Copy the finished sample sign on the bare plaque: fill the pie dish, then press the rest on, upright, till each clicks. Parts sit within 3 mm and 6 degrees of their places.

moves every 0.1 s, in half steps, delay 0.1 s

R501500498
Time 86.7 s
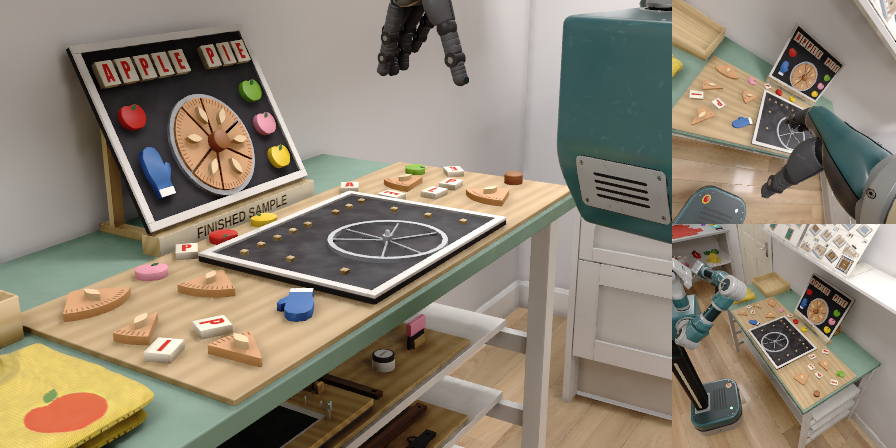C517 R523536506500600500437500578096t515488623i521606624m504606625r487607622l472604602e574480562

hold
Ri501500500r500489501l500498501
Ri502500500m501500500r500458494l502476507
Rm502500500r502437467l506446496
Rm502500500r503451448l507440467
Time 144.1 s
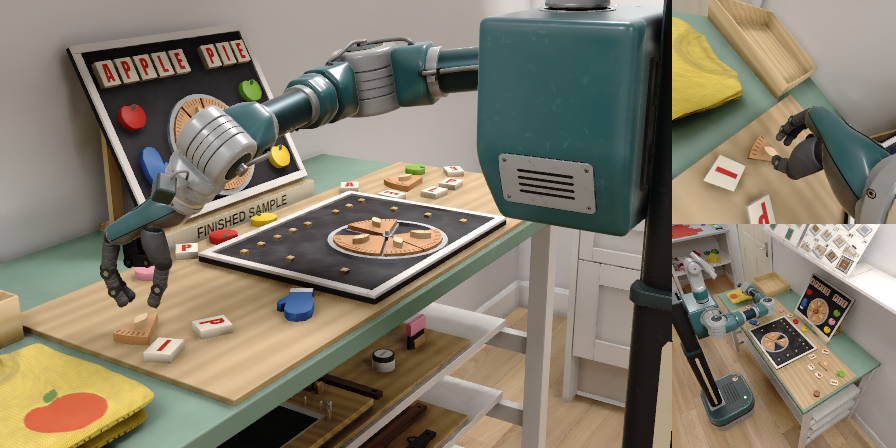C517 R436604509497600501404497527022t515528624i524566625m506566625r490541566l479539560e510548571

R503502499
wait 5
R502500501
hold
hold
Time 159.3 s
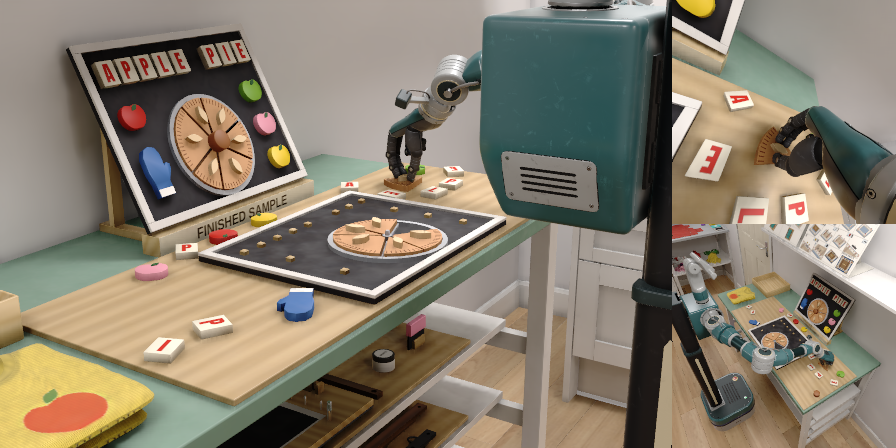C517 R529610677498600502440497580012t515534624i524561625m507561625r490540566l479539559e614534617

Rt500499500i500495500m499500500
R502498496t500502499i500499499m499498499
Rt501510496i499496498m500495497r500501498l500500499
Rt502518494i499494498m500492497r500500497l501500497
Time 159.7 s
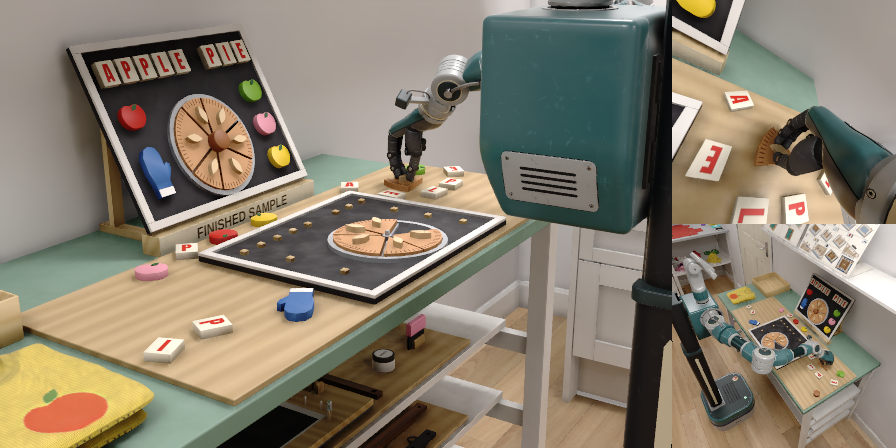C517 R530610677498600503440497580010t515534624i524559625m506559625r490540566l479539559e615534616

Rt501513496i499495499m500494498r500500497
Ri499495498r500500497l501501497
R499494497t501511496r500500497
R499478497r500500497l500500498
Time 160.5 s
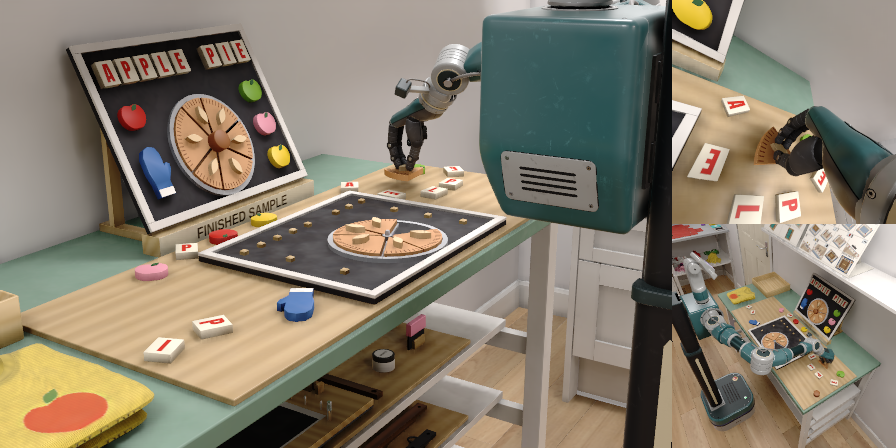C517 R530603676498600503443497582008t516536624i524559625m506559625r490540559l479540553e617533616

R496470442499556497500t501514495
R495482435500564500500t501516495i498493498m499492496r499501499l500501499
R495490435500566500500t501516494i498492497
R495498435498564499500t501516494m500492496r500502499
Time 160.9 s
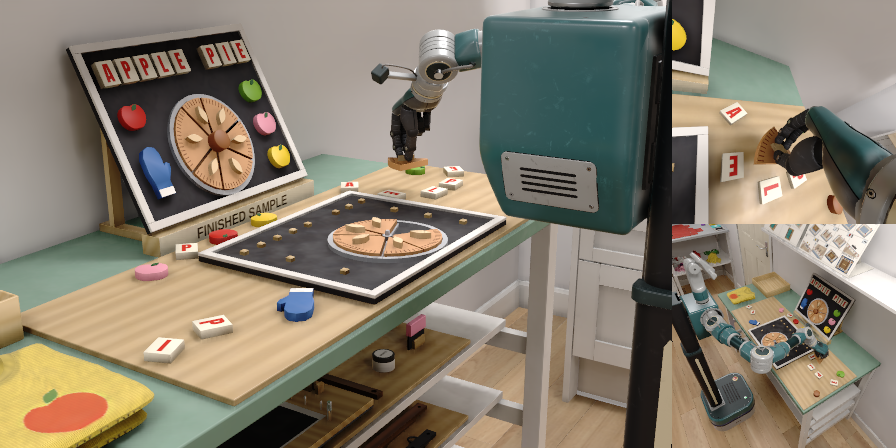C517 R529596665499600503482496598007t516537624i523559625m505558625r490541557l478541551e613530617

R497500436499564497500
R497500434499566497500
R495500433499566497500e432482513
R495502433498564499500
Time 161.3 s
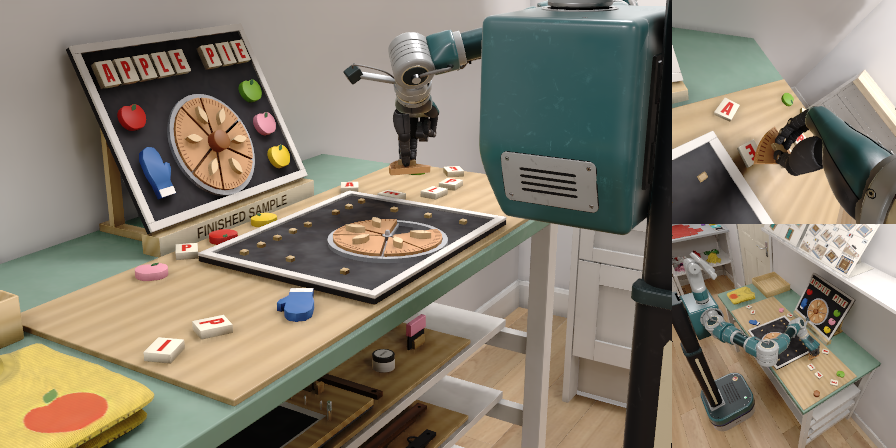C517 R528596652500600504527496596007t515536624i523559625m506558625r490543556l478542551e602528619

R495500433498564499500
R497500434498566499500
R497500434499566497500
R495502435497566497500e439492501
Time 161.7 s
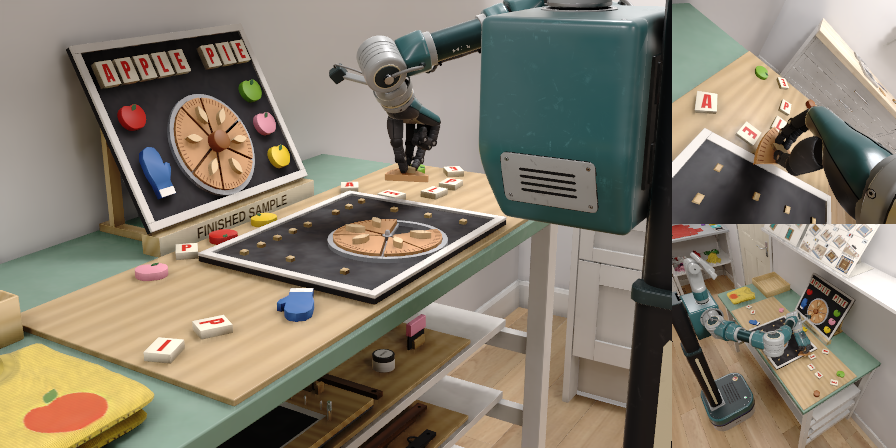C517 R528596639501600504567497574007t515536624i523559625m506558625r490543556l478542551e589527621

R494502432496564498500e442484498
R494500432498564499500e450474494
R497500434498566499500e457486495
R497498436498566499500e467502497
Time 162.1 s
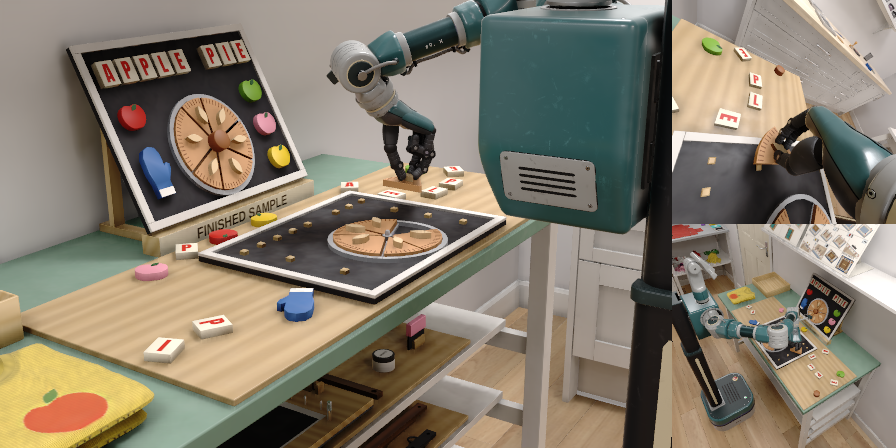C517 R527597626503600503593496537007t515536624i523559625m506558625r490543556l478542551e579523620

R497500434497566501500e477510499
R495500433497566501500
R495500433497566501500
R495500433496566500500
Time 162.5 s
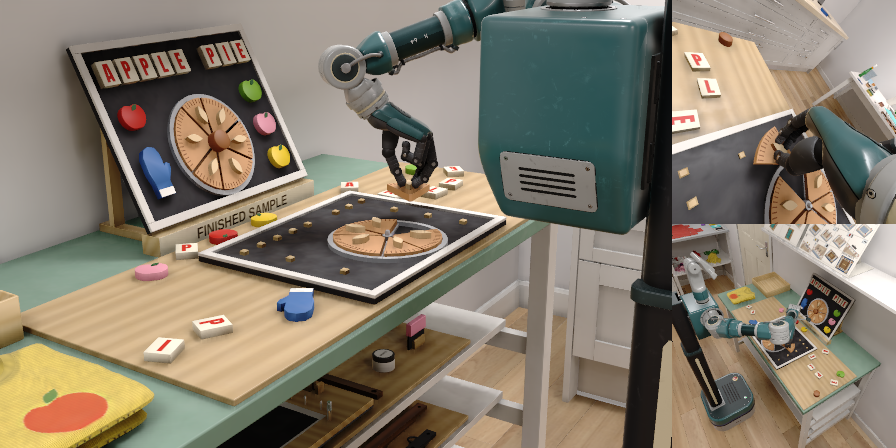C517 R527596613503600501600497491007t515536624i523559625m506558625r490543556l478542551e576525620

R497500434496566500500
R497502436497566501500
R496508438498562499500
R497518451497546501500
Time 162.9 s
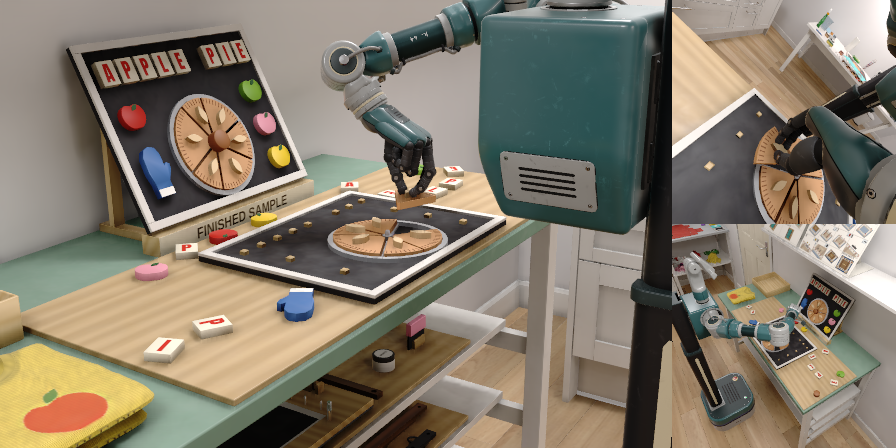C517 R526597601503600500585498448007t515536624i523559625m506558625r490543556l478542551e579527620

R498524469497528501500e510510502
R499520482497514501500e502506501
R498510490e502504501
R500504496500502500500e500500500
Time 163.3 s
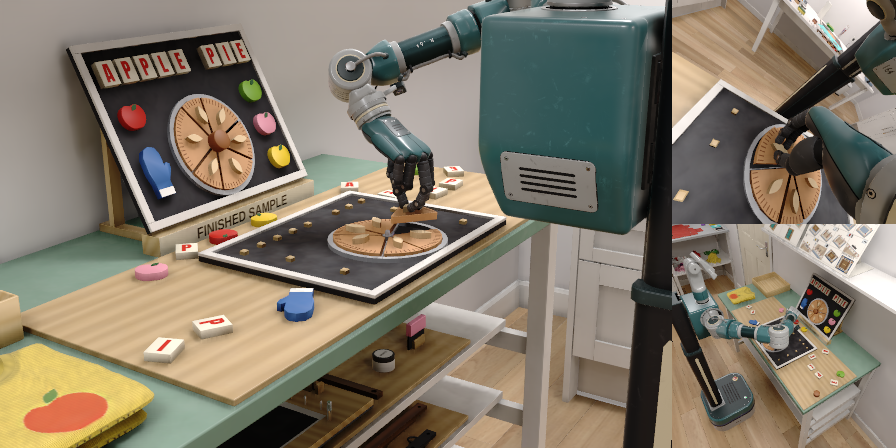C517 R526601595502600498575497434007t515536624i523559625m506558625r490543556l478542551e579528620

hold
hold
R500500496
Rt500516494
hold
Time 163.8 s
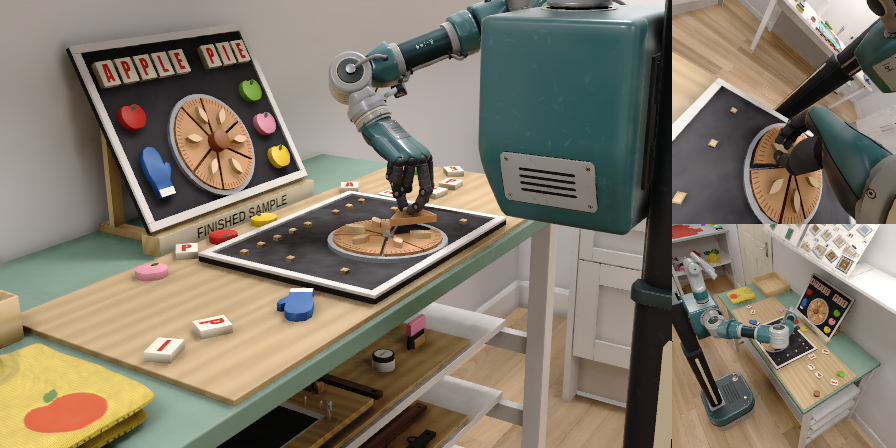C517 R526601595502600498574497433007t515536624i523559625m506558625r490543556l478542551e579528620

hold
R498506499506496492500
R496514498511490485500
R494516498511492485500
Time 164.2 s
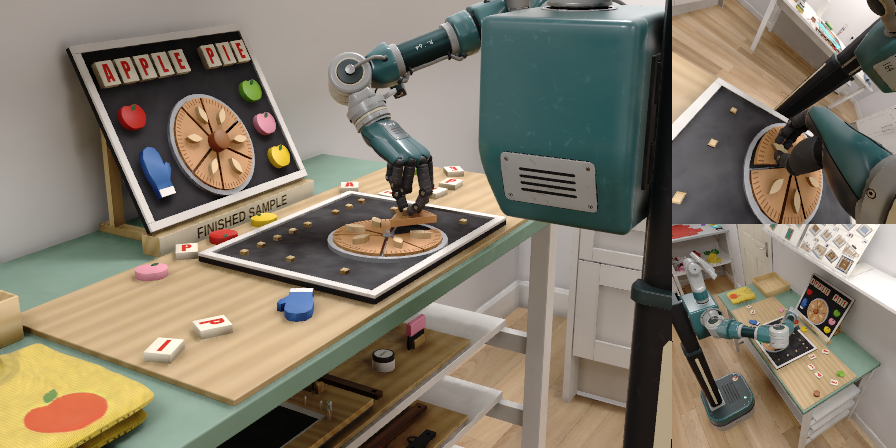C517 R526602595506600501575496434007t515537624i523559625m506558625r490543556l478542551e575528620

R497514497508496490500
R500510496
R500508496
R498504495
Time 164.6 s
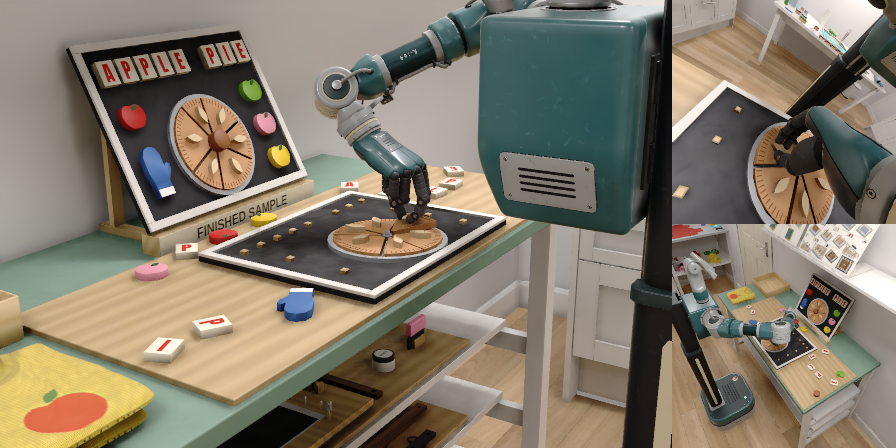C517 R525605595512599506577495437007t515537624i523559625m506558625r490543556l478542551e571529619

R496502494499500502500
R498504495496500505500
R503506499492500510500
R504508502490500509500
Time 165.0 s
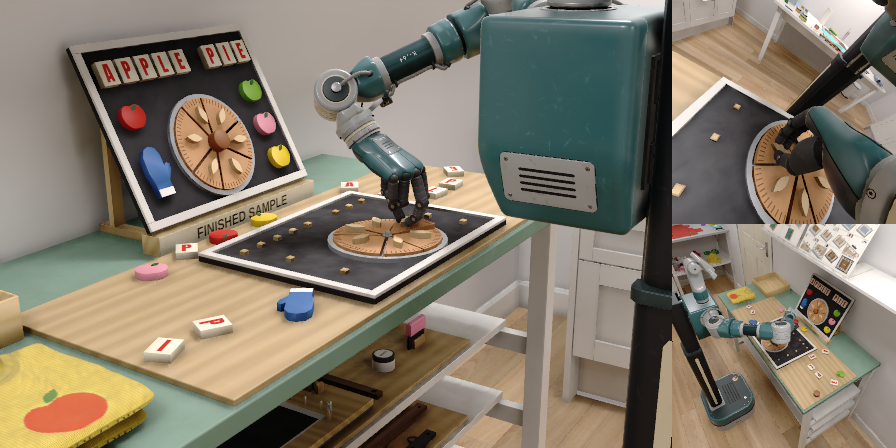C517 R525606595510599504577495437007t515537624i523559625m506558625r490543556l478542551e573530620

R504506502492500508500
R503504499
hold
hold
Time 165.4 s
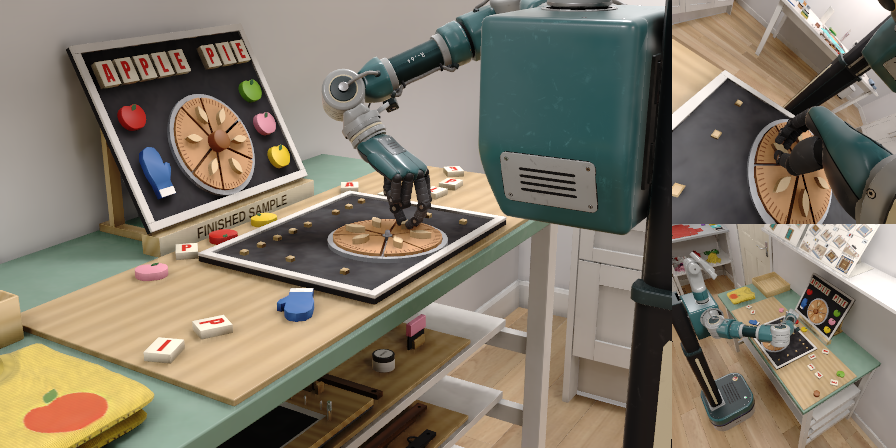C517 R525607595505600499577496437007t515537624i523559625m506558625r490543556l478542551e575530620

R503500499498500499500t500508497i500496499m500496498
R503498499t500499500i500499500m500499500
Ri500501500m500501500
Rt500499500i500502500m500502500
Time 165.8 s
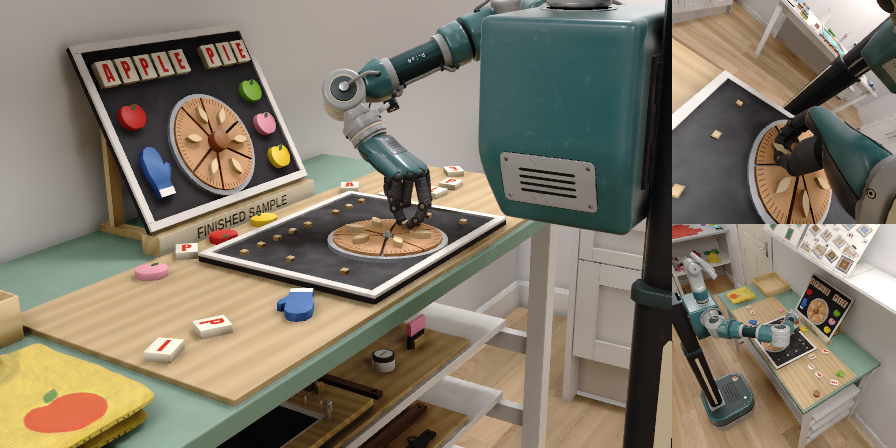C517 R525607595505600498577495437009t515535624i524559625m506559625r490543556l478542551e575530620

Rt500499500i500503500m500502500
R502498496t500498500i500503500m500503500
Rt500490500i500508500m500508500r500500503l500499501
R502496496t500483500i500513500m500513500r500499504l501498505
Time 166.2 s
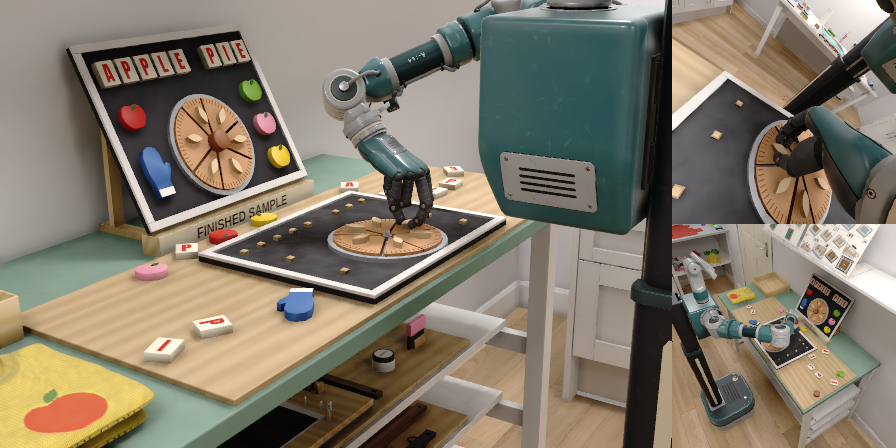C517 R525607595505600498577495437018t515531624i524564625m506564625r490543557l478541551e575530620

R499480497t500485500i500513500m500513500r500498507l500499504
R502462501m500509500l500499503
R517464522500490500500r499500503l500500502
R538478549500480500500r500500502
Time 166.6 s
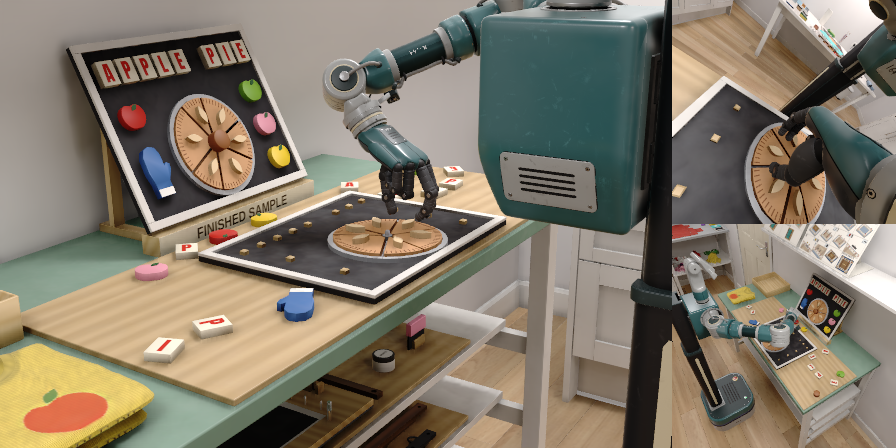C517 R526601597505600498579495439046t515517624i524577625m506577625r490541563l478540556e578528620

R561492582500470500500r500500502l500500502
R575498605500462500500e562496502
R582500615500456500500r500499501l500500502e565494499
R583500617502454501500r500499501
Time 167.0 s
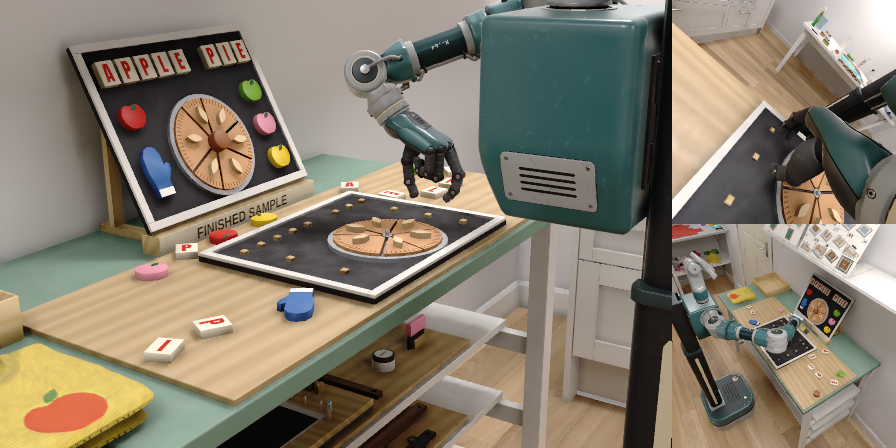C517 R540600617505600498592495460047t515516624i524577625m506578625r490541565l478539558e590528621

R583500617502454501500l501500501
R583500617502456501500
R585500618502456501500
R585500618503456499500e559506488
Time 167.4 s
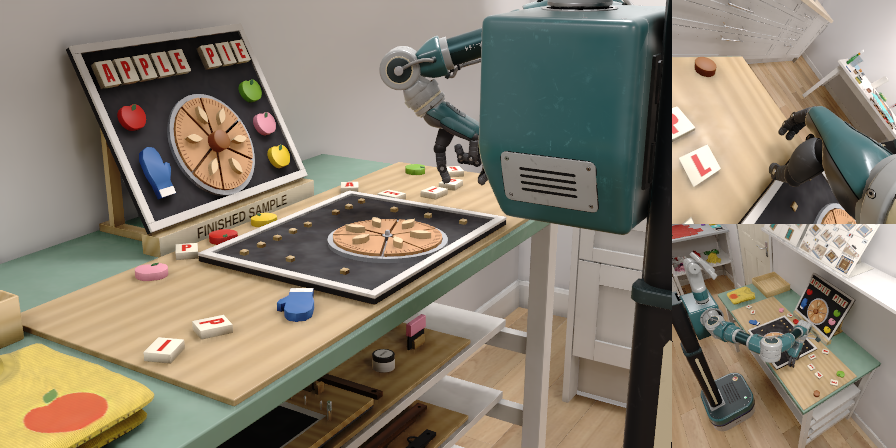C517 R557601642504600499600496491047t515516624i524577625m506578625r490540566l479540559e604529619

R585500618503454499500e553504487
R583500617502454501500e552504485
R582500619502454501500
R580500614504458502500
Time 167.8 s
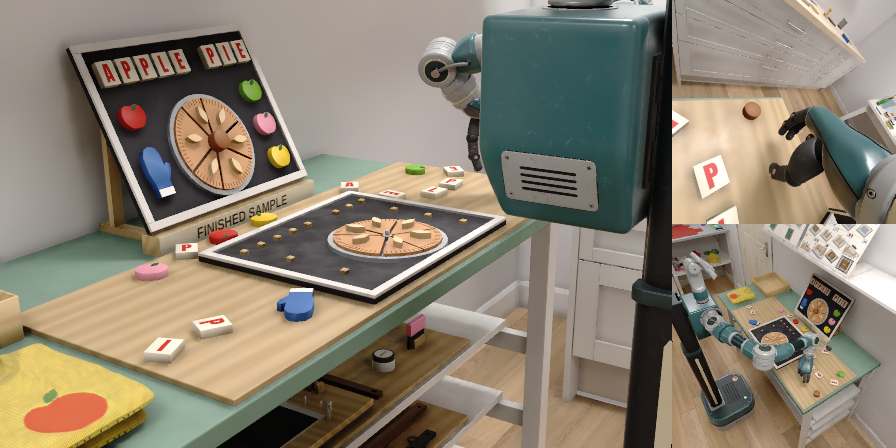C517 R574601667503600499597497522047t515516624i524577625m506578625r490540566l479540559e615531616

R560510584504468502500
R536520550504480500500
R515518521503490499500
R505508509
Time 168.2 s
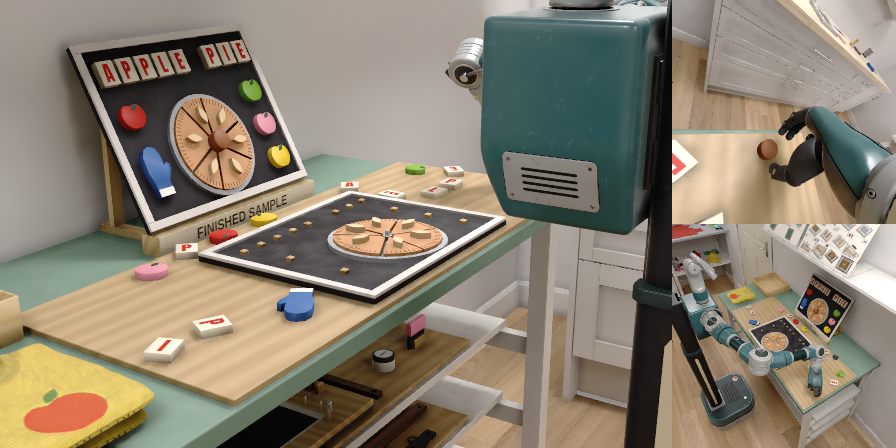C517 R583604680503600500593497538047t515516624i524577625m506578625r490540566l479540559e618532615

R502502501502498501500
hold
hold
hold
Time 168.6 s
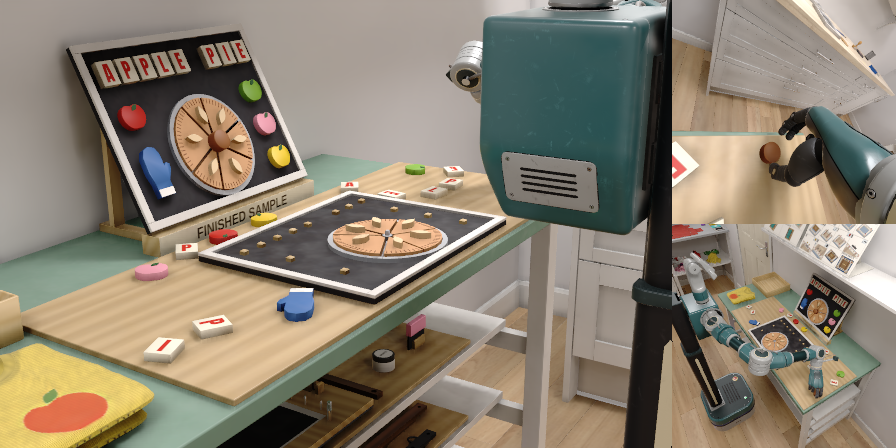C517 R583604680503600501592497539047t515516624i524577625m506578625r490540566l479540559e618533615

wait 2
R499506497
R498516499
R500528500e489512506
R502536501e489518506
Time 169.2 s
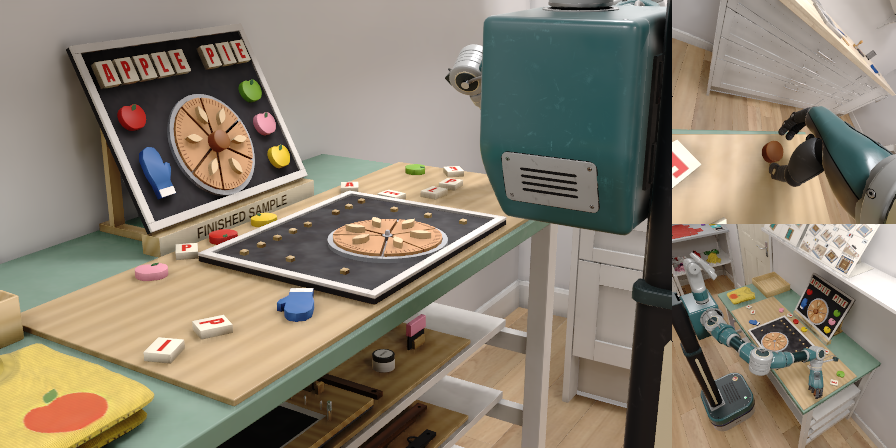C517 R583608681503600501592497539047t515516624i524577625m506578625r490540566l479540559e617533616

R503532499e491514505
R502520496
R500508496
hold
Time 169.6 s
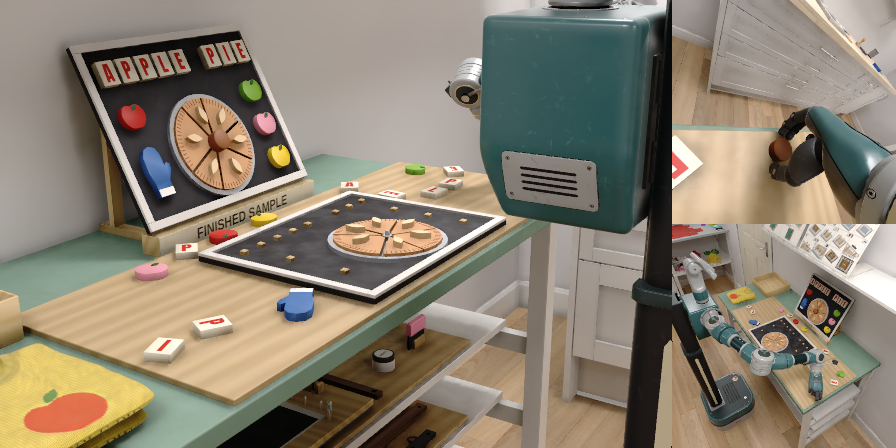C517 R583612681502600501592497539046t515517624i524577625m506578625r490540566l479540559e616535616

Rt500499501
hold
Rt500501501i500498500m500498500
R502498496t500504500i500496500m500495500
R502492496t500504500i500496500
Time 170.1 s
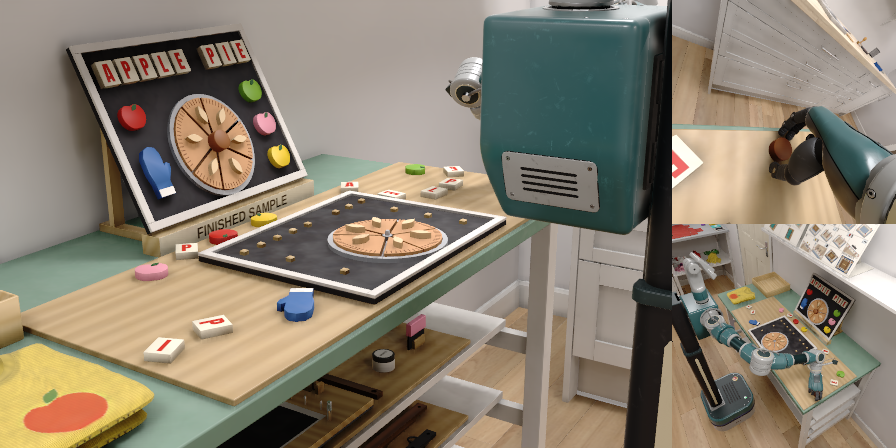C517 R583612681502600501592498539043t515518625i524575625m506575625r490540566l479540559e616535616

Rt500505500i500496500m500495500
R502492496t500504500i500496500m500495500
Rt500504500i500496500m500495500
Rt500504500i500496500m500495500
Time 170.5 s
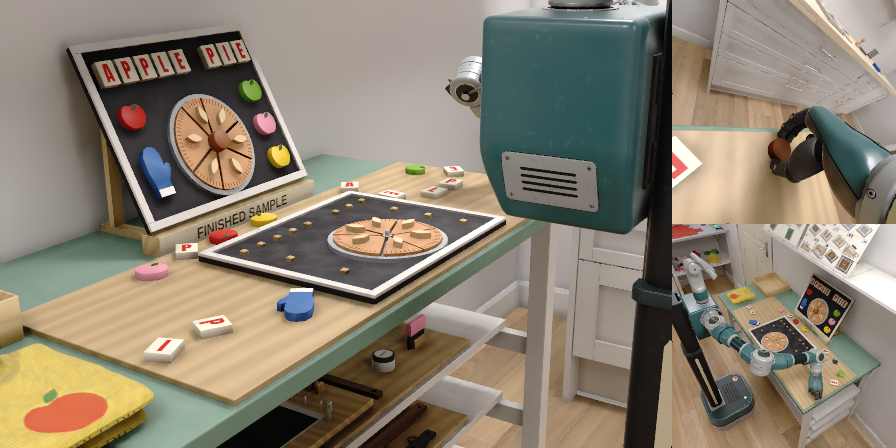C517 R583611681503600501592497539032t515523625i524570625m506569625r490540566l479540559e617535616

Rt500499500i500496500m501500500
Rt500501500i500501500m500499500
Rt501517496i499494499m500493498r500500499l500500499
Rt503533489i498487496m499485494r500500497l500500497
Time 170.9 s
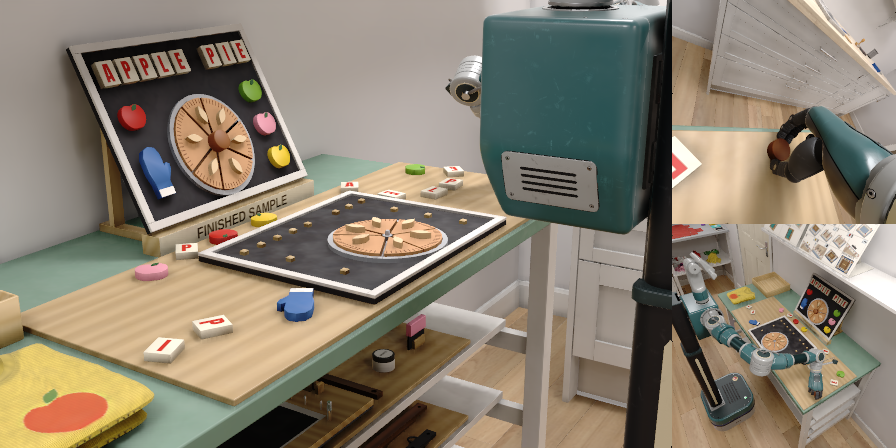C517 R583611681503600501592497539030t515524625i524569625m506568626r490540566l479540559e617535616

Rt504541482i498480493m499480491
Ri498479493r500500497l501500498
R499494497t504539483m500479491r500500497l501501498
R499478497t504536485i497481494m500480491r500500497l501501498
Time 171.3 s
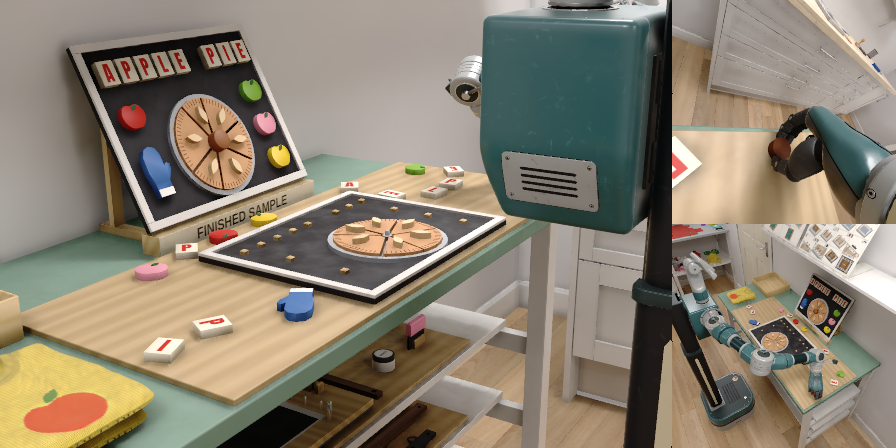C517 R583611681503600501592497539026t515526624i525567625m506568625r490540562l479540556e617535616

R498458495t503529490i497486496m500483494r500500497l500500498
R492448484t503528490m499484494r500500497l500500498
R482446466l500500498
R457458437t503530489i497485495m499483493r500501498l500501498
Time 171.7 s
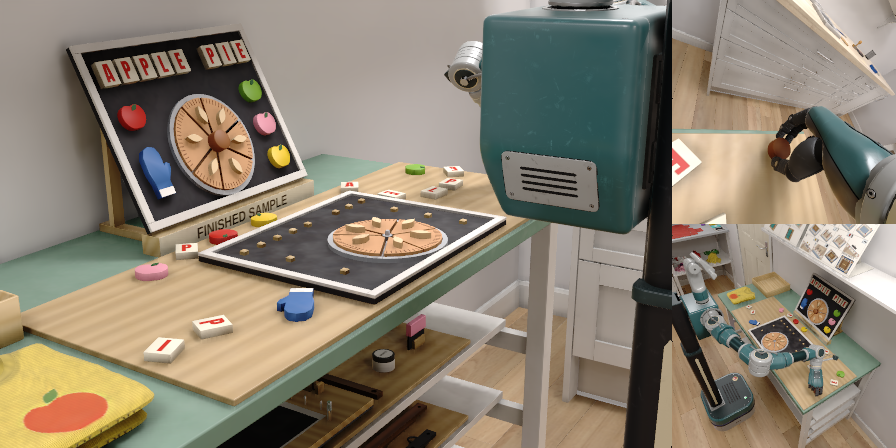C517 R582603679503600501592497539027t515526624i525568625m506568626r490540559l479540553e619534615

R438472409t504534486i497482494m499481491
R425486395t504538484i496480494m500479491l500501499
R423496390t505539482i496480493m500478490r499501499l500501499
R423500390e460488513
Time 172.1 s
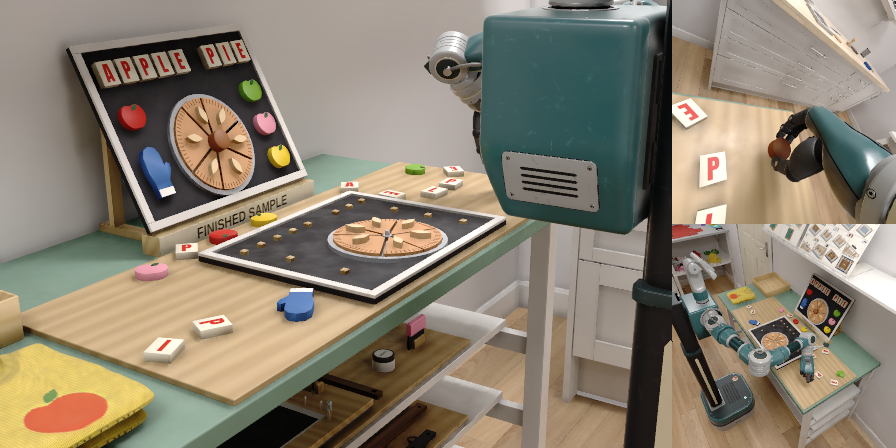C517 R567598658503600502592497539027t515526624i524568625m506568625r490541557l478542551e618533615

R424500390r500501499
R424498390
R424500390
R424500390t504539483i497479493r499502499
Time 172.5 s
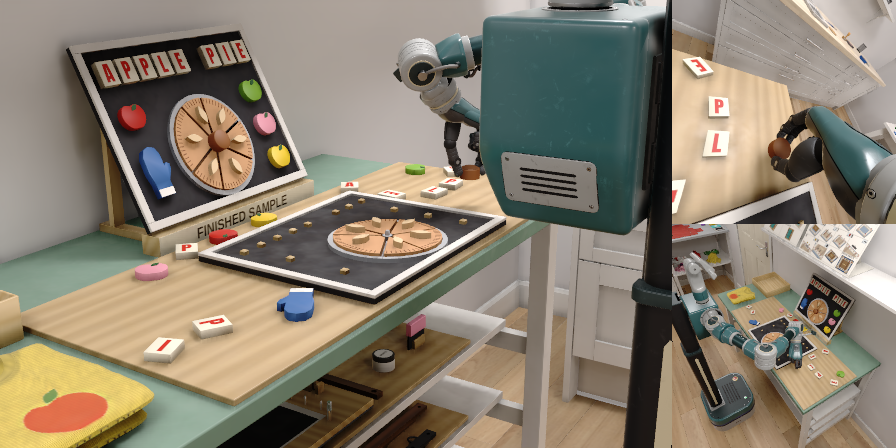C517 R552598636503600502592497539027t516526624i524568625m506568625r490542556l478542551e607531619

R423500390e408478513
R423500388e395466508
R422498387e389460501
R423500388e382468492
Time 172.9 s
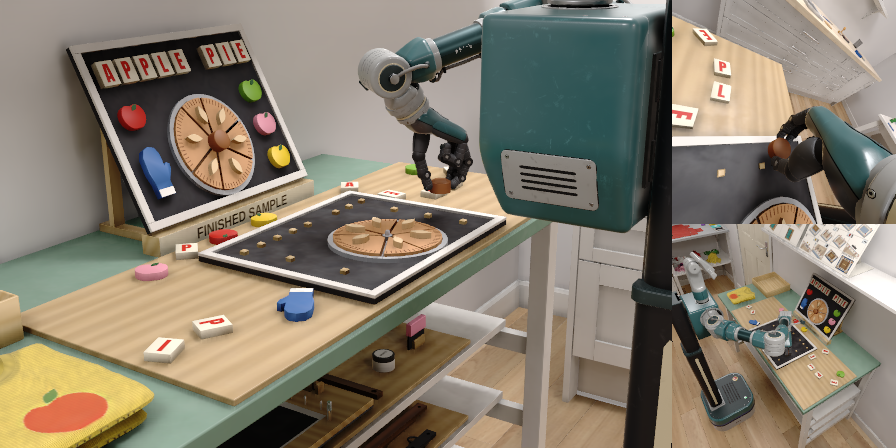C517 R536598614503600502592496539027t516526624i523568625m506568625r490543556l478542551e586525620

R423500390e380464482
R424500390e382478477
R427500396e389492471
R446510421e419508477
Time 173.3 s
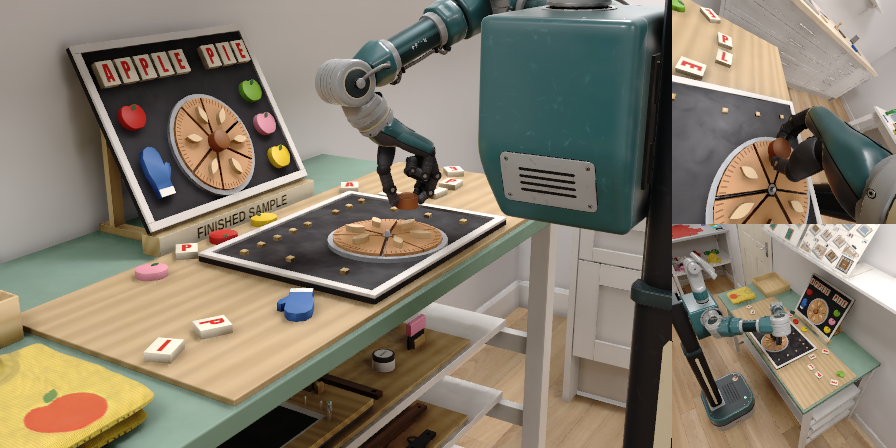C517 R521598592503600502592496539027t516526624i523568625m506568625r490543556l478542551e562520616

R469516450e449510483
R486514477
R494508489t502533487i498483494m500482492
Rt501528490i498485495m500485494
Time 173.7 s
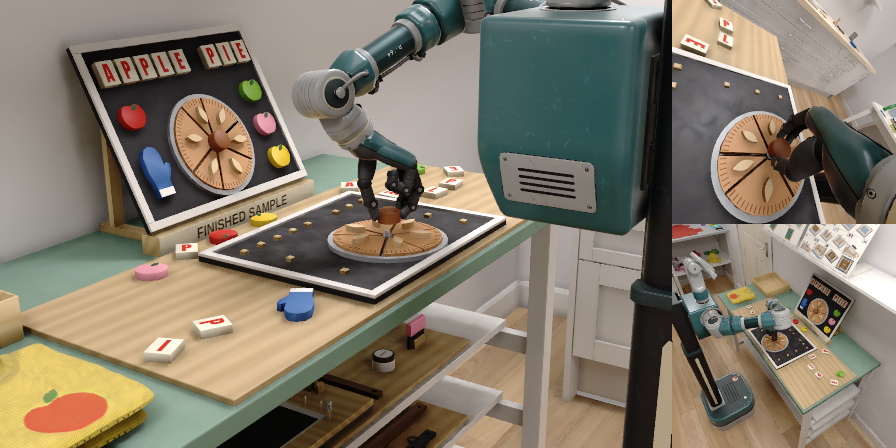C517 R517601586503600502592497538027t516526624i524568625m506568625r490543556l478542551e555522613

hold
hold
hold
hold
R497506497501500498500
